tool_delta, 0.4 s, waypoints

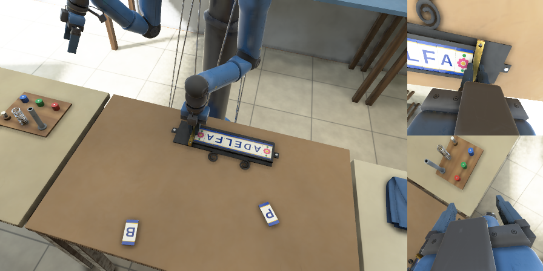R -469 628 891, -39 88 -27, -43 8 90, 94. L 11 815 642, 0 100 0, -97 0 25, 13. Base. Camera 843, 5 80 60, 100 -6 0

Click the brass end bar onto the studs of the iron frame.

R500500500 L500500509500500500493 B500500500
